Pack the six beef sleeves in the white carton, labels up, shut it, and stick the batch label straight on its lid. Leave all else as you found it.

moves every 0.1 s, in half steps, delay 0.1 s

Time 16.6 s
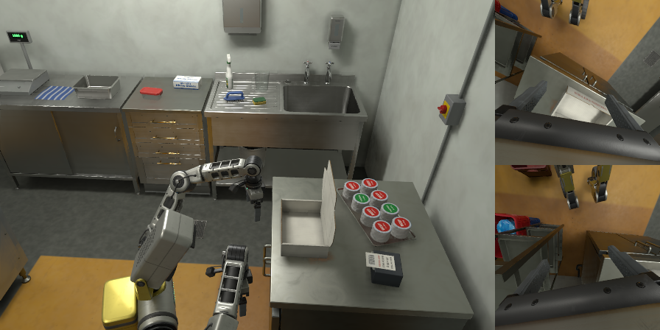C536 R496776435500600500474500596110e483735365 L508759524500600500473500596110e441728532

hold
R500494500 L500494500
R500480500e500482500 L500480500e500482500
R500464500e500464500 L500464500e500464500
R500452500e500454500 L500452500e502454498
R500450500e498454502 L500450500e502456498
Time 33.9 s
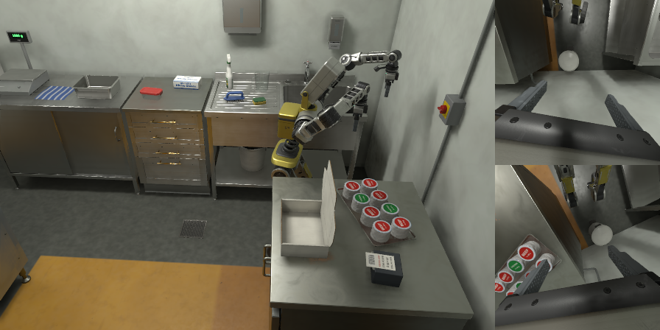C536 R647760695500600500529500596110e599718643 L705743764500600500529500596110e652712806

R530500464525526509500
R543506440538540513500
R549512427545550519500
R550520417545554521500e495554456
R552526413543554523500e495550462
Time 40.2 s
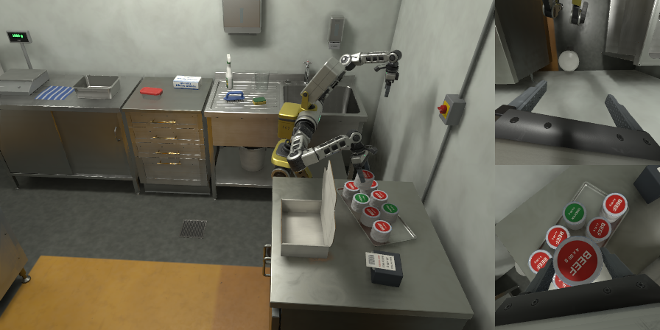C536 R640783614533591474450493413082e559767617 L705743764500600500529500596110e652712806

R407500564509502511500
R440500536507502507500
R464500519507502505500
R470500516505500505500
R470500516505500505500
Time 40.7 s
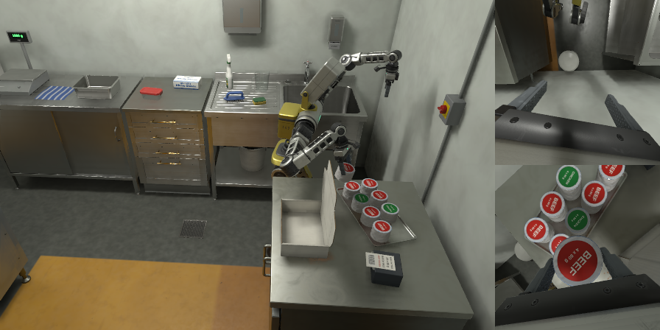C536 R623783624527594479449495414082e553774618 L705743764500600500529500596110e652712806

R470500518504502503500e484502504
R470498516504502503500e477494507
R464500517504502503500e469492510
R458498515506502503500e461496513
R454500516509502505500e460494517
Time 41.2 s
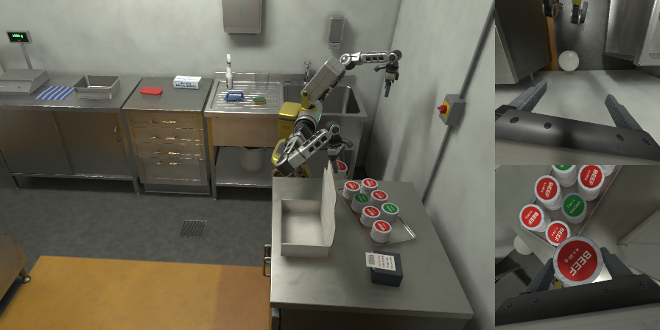C536 R614783628524596483448497415082e546774621 L705743764500600500529500596110e652712807

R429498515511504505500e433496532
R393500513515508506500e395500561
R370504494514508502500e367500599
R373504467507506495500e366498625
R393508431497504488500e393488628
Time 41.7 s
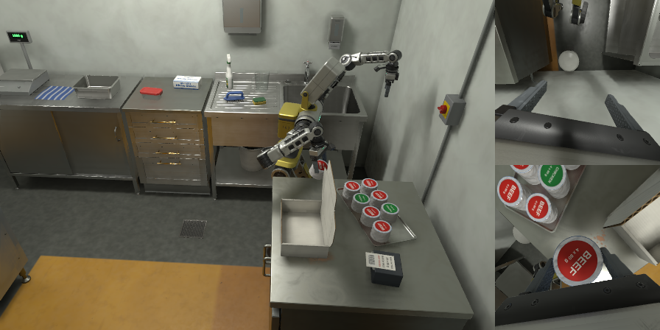C536 R587784627521597492443506418082e518773641 L705743764500600500529500596110e652712806

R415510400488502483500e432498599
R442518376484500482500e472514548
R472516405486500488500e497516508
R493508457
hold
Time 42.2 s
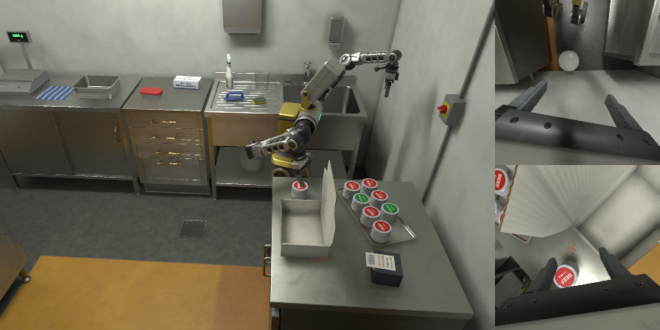C536 R574787605532593483444505418079e510774654 L705742764500600500529500596110e652711807

hold
hold
R497510510511508511517
R495522525523516521500
R495536545532524534500e508440487
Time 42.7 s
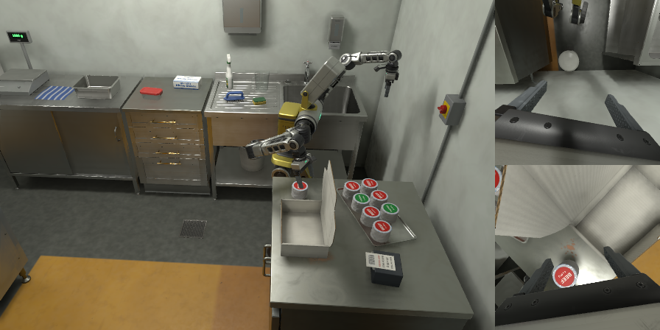C536 R574789608524596489438506421096e511771652 L705743764500600500529500596110e652711807

R492548565539532541500e509428491
R488560586542538543500e509436495
R488566596539538541500e510434501
R486558584530532533500e512446502
R488540564521524524500e506466503
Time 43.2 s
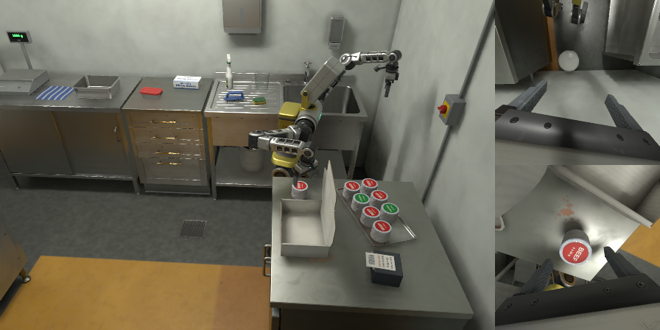C536 R571804629489597520416502446096e513754652 L705743764500600500529500596110e652711807

R492520535511512511500
R497508510504504503500
hold
hold
hold
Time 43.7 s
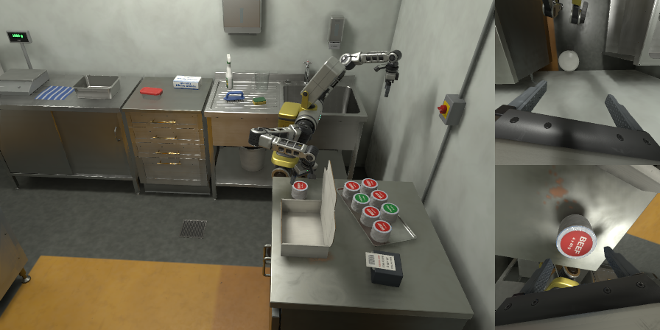C536 R570807633486596526413500451096e513752652 L705743764500600500529500596110e652711807

hold
R500526500
R500554498
R500562498
R500554500
R500532502
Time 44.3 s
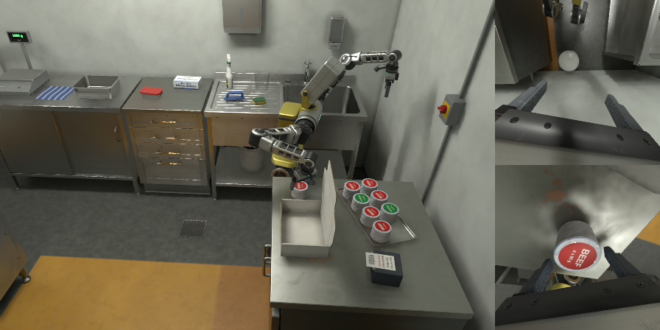C536 R570818633486595526413500451096e514753650 L705743764500600500529500596110e652711807

hold
hold
hold
R500500500500500500483
hold
R500500500
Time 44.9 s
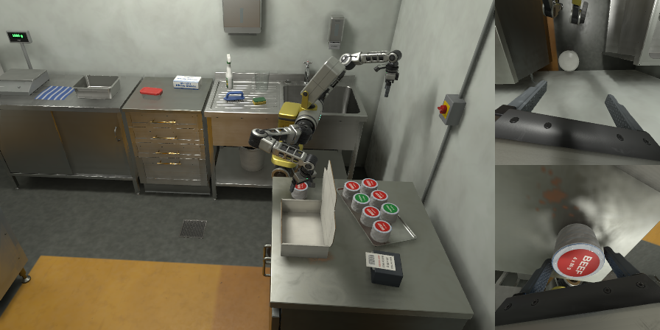C536 R570820633485596526413500451082e514753650 L705743764500600500529500596110e652711807

hold
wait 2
R500490500e496506502
R500470500e497504504
R500444498e497498506
R500422498
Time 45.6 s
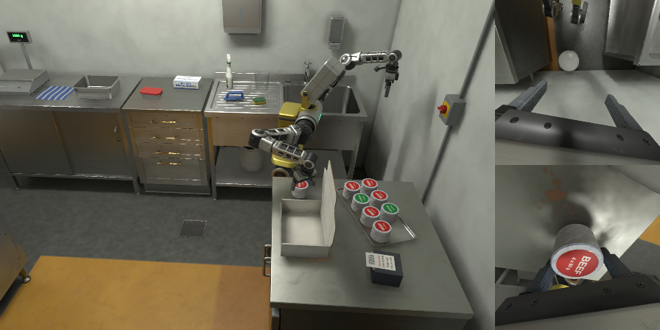C536 R570814633486596526413500451082e513754651 L705743764500600500529500596110e652711807

R498416484508496499500
R493420461522492495500e524466481
R490426433532486494500e544442466
R485430413535482494500e565432454
R480442400532480494500e580436448
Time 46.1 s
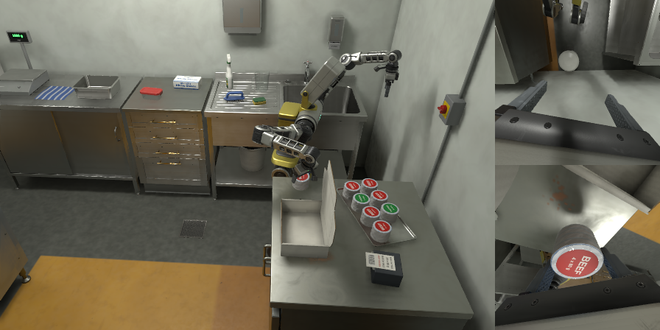C536 R568793620486589543418514445082e522743645 L705743764500600500529500596110e652711807

R472460389520478498500e588446447
R465486383496478502500e580454460
R459516384468484506500e554460483
R461534400456494505500e522476501
R467536426460502501500
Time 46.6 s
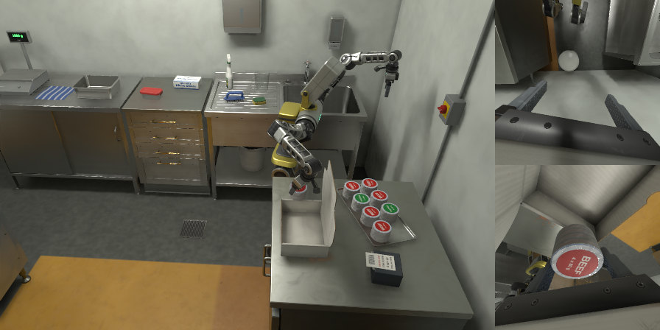C536 R559791591479592533427508433082e539732637 L705743764500600500529500596110e652711807

R478530454471504497500
R490514481
R498502496
hold
hold
R500522500
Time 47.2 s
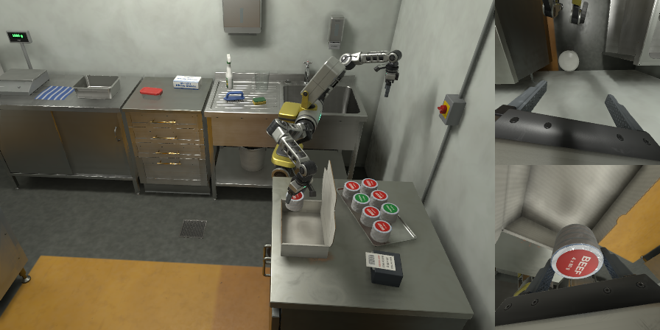C536 R557796585481596522426500433082e537733638 L705743764500600500529500596110e652711807

R500546500
R500564500
R500566500
R500560502
R502552502
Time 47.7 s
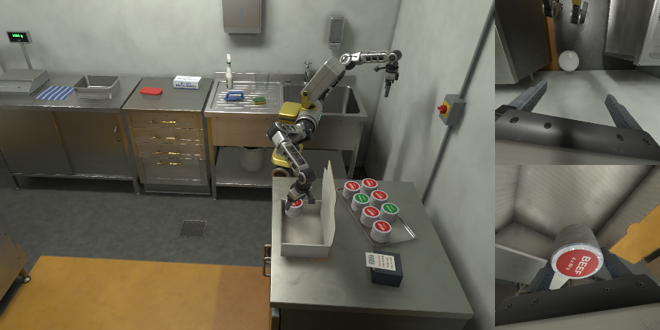C536 R556810585481596522425500433082e537737635 L705743764500600500529500596110e652711807

R500544500
R500536500
R500520500
hold
R500500500
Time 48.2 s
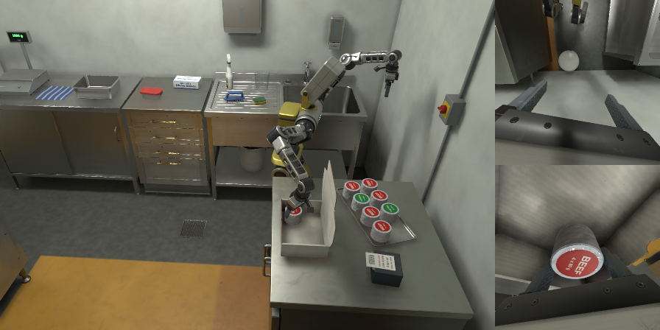C536 R557819585481596522425500433082e537740633 L705743764500600500529500596110e652711807

hold
R500502500500500500510
R500502500500500500508
R500498500
R500476500
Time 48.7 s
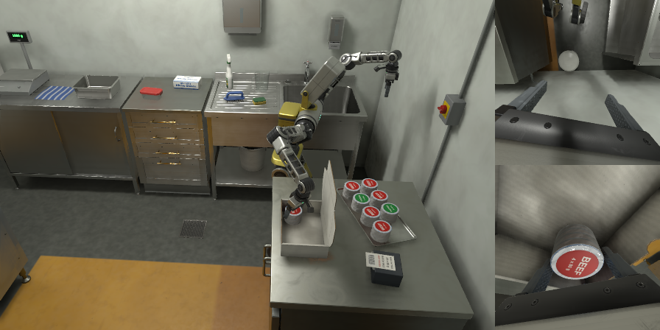C536 R557819585481596522425500433090e537740633 L705743764500600500529500596110e652711807

R500448502
R502416504496498497500
R509394509493494491500
R520378518492490485500e476464547
R531374526490486483500e476466549
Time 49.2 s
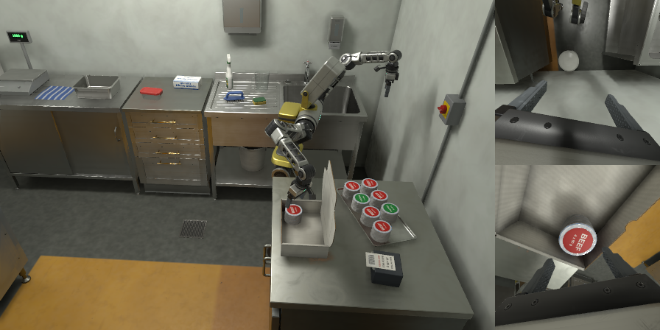C536 R559796587486598517428502430090e534732641 L705743764500600500529500596110e652711807

R542372527488486481500
R547372524487486479500
R555374517487484475500
R562376512485484474500
R571378503482484472500
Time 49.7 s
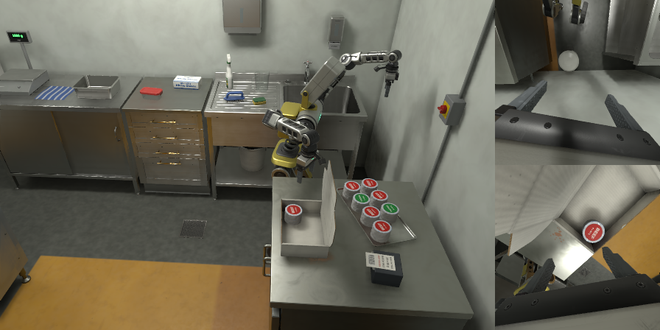C536 R572762593504600503440505420090e532724650 L705743764500600500529500596110e652711807

R580384494480484472500
R592394481479488474500
R603408467479492478500e561480470
R611434452480500484500e576482462
R617464439480508488500
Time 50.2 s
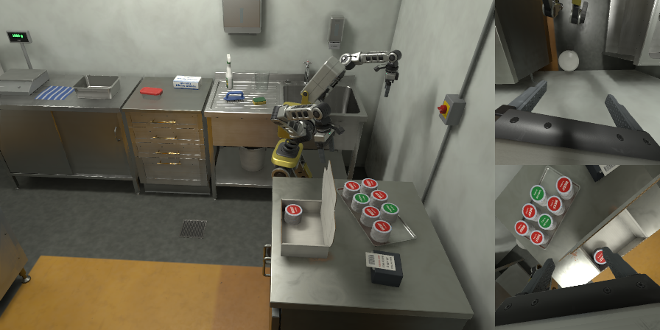C536 R596736588524596486448501415090e545718646 L705743764500600500529500596110e652711807

R618500431485514492500
R614534429489518495500
R604566431493518495500
R597586438497516494500
R586600445499514494500
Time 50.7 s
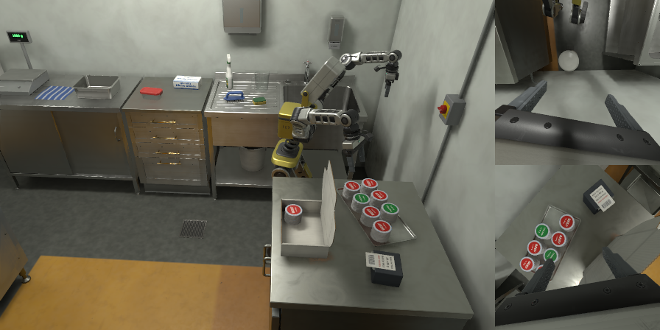C536 R625745571526593475437496422090e567718637 L705743764500600500529500596110e652711807

R579610452499512494500
R571618457499510494500
R566624464497508494500
R563628468498506496500
R559630473500506496500
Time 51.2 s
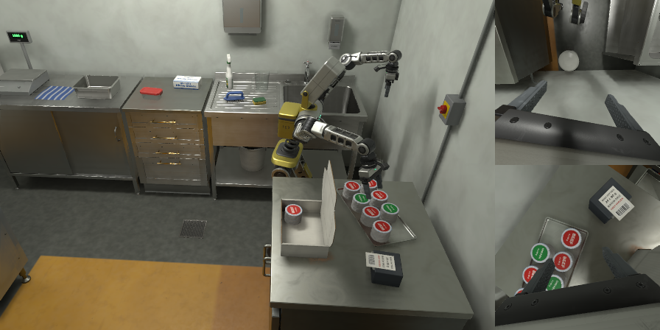C536 R645775562528592472431498427090e579727629 L705743764500600500529500596110e652711807

R555630475500506496500
R550626478500506496500
R540604481
R527578487
R513542492
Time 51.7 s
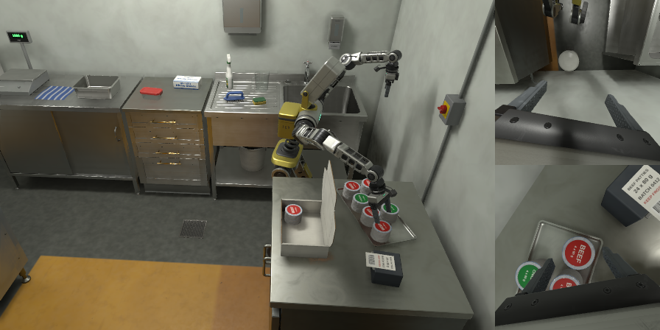C536 R657803557528592471429500430090e592739624 L705743764500600500529500596110e652711807

R503516496
R500502498500502500500
hold
hold
R500528500500500500506
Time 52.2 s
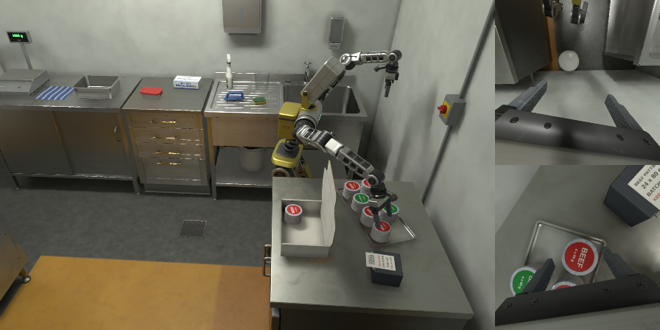C536 R658805557528591471428500430090e593740624 L705743764500600500529500596110e652711807

R502554500
R502564500
R502554500
R500532500
R500512500
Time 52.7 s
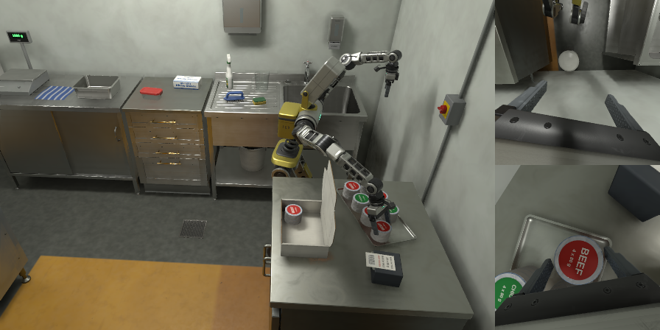C536 R658818557528592471428500430096e595745622 L705743764500600500529500596110e652711807

hold
hold
R500500500500500500483
hold
hold
hold
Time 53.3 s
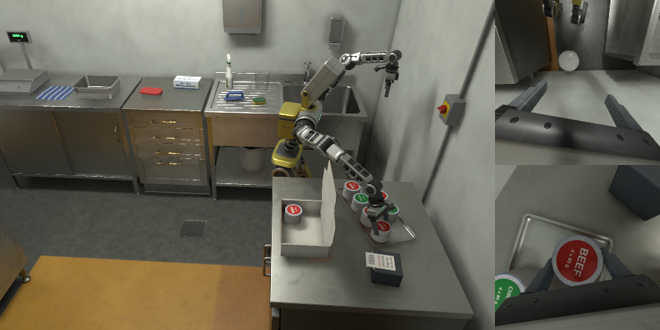C536 R658818557528591471428500430083e595745622 L705743764500600500529500596110e652711807

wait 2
R500486500
R500464500
R502434500
R498408502
R493388505500500498500
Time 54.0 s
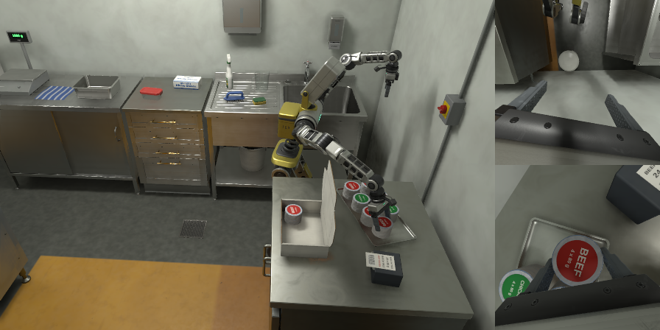C536 R658806557528592471428500430083e593741624 L705743764500600500529500596110e652711807

R483374510500502496500
R470368516
R458366517500502498500
R450370518500502498500
R440374518500504496500
